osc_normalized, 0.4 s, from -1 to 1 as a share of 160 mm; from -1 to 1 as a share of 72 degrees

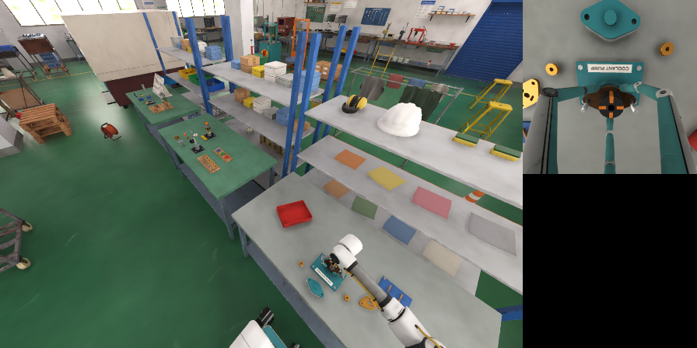R 537 5 926, 0 0 -100, 54 84 0, 55, tips 0 -30 197, 25 14 198, -38 22 199. Base. Camera 39 52 1986, 50 50 -71, 71 -71 0

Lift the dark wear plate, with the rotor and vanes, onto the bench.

[-0.001, -0.001, 0.246, 0.000, 0.000, 0.000, 0.54, 0.000, 0.000, 0.000, 0.000, 0.000, 0.000, 0.000, 0.000, 0.000, 0.000, 0.000, 0.000]
